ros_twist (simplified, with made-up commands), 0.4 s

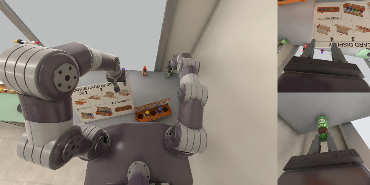R 674 -320 109, 38 -8 -92, 21 98 1, 25. L 394 100 315, 21 -2 -98, 5 100 -1, 54. Base. Camera 10 -3 865, 50 -2 -87, -4 -100 0

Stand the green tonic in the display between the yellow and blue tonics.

right_twist: {linear: {x: -0.028, y: 0.013, z: 0.055}, angular: {x: 0.00, y: 0.01, z: 0.11}}
right_gripper: {position: 0.012}
left_twist: {linear: {x: 0.001, y: -0.001, z: 0.000}, angular: {x: 0.00, y: 0.00, z: 0.00}}
left_gripper: {position: 0.054}
cmd_vel: {linear: {x: 0.000, y: 0.000}, angular: {z: 0.000}}
